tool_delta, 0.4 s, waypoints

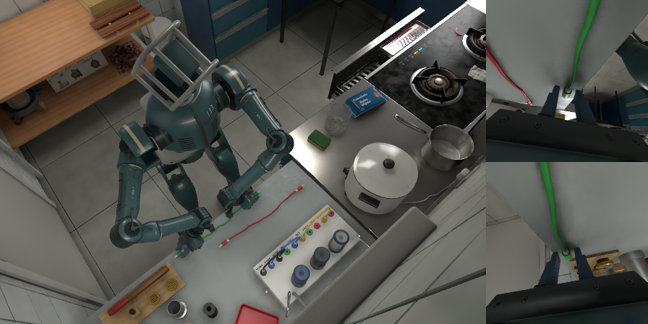R -316 1406 384, -50 76 -41, 63 0 -77, 29. L -17 1406 629, 49 77 41, -63 -1 77, 29. Base. Camera 1424, -4 87 49, 100 5 0

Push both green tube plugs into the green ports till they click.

R501500502500500500500 L501500502500500500500 B500500500
